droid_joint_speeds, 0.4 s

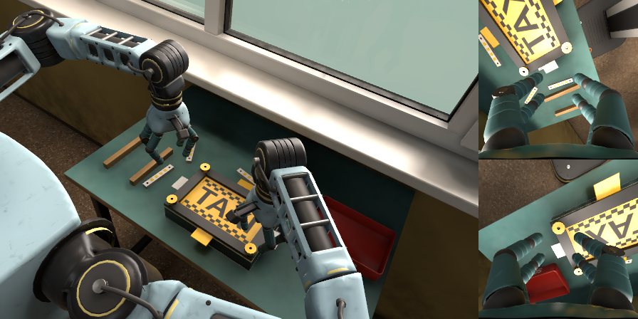R joints 108 81 -100 129 -83 95 161, 363 -298 125, 0 0 -100, 39 92 0, 45, tips 19 -30 131, 19 31 131, -19 31 131, -19 -30 131. L joints 102 12 -84 97 -77 97 -121, 387 -33 183, 0 0 -100, -89 46 0, 44, tips 19 30 132, 19 -30 132, -19 -30 132, -19 30 132. Torso joints 574. Base. Camera -11 -420 731, 62 32 -72, 55 -83 10

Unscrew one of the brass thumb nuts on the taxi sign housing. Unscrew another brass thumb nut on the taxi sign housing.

[0.00, 0.00, 0.00, 0.00, 0.00, 0.00, 0.00, 0.77, 0.000, 0.021, -0.003, 0.000, -0.038, -0.005, 0.000, -0.038, -0.005, 0.000, 0.038, -0.005, -0.20, -0.18, -0.04, 0.03, -0.21, -0.07, -1.48, 0.65, 0.000, 0.000, -0.001, 0.000, 0.006, 0.000, 0.000, 0.006, 0.000, 0.000, -0.005, 0.000, 0.000, 0.000, 0.000, 0.000]
